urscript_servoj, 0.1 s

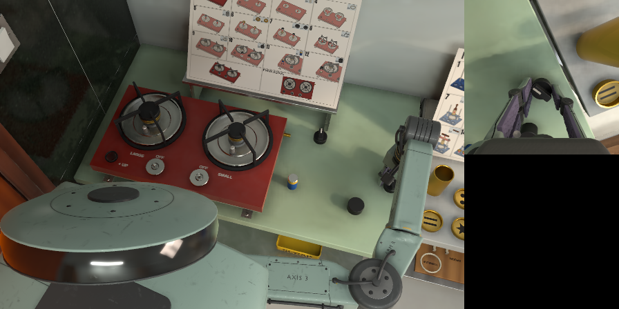R joints 80 94 -88 86 -86 92 -153, 682 -348 784, 0 0 -100, -37 -93 0, 36. Torso joints 570. Base. Camera 32 -237 1918, 43 24 -87, 41 -91 -5
servoj([1.4032, 1.6392, -1.5392, 1.4997, -1.5067, 1.6088, -2.6676])
rq_move(178)
set_torso([0.570])
set_base([0.000, 0.000, 0.0000])

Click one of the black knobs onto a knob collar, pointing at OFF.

servoj([1.4036, 1.6431, -1.5357, 1.5008, -1.5029, 1.6124, -2.6665])
rq_move(255)
